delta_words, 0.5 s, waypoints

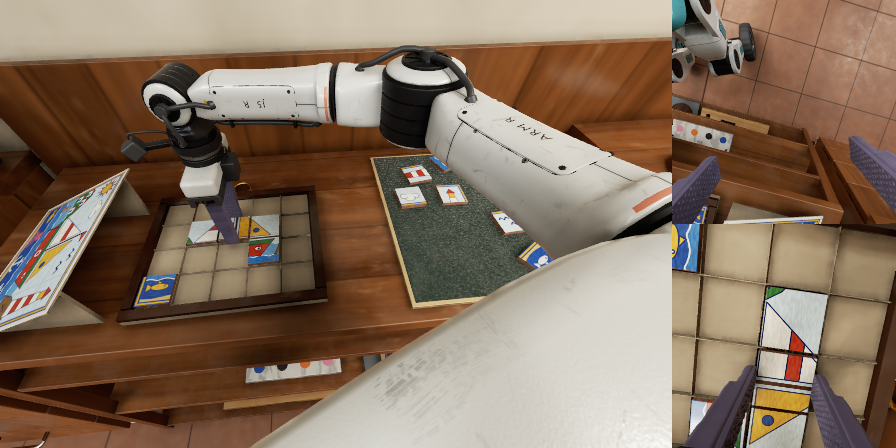R -202 432 361, 0 100 0, -12 0 99, 55. L -416 182 -75, 0 100 0, -87 0 -50, 128. Base. Head -30 50. Camera 466, 0 77 64, 100 0 0

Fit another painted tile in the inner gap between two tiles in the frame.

R down 1 tipaway 0 open 15 B500500500 E501499
